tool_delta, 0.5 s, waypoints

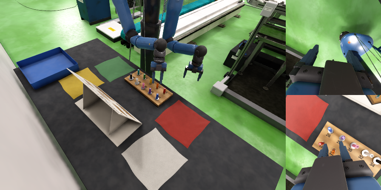R 114 668 710, -3 89 -45, -100 0 6, 38. L 390 755 856, 0 100 0, -95 0 31, 94. Base. Camera 786, 2 75 66, 100 -3 0

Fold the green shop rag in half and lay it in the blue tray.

R499500498500500500500 L498500499500500500500 B414506342
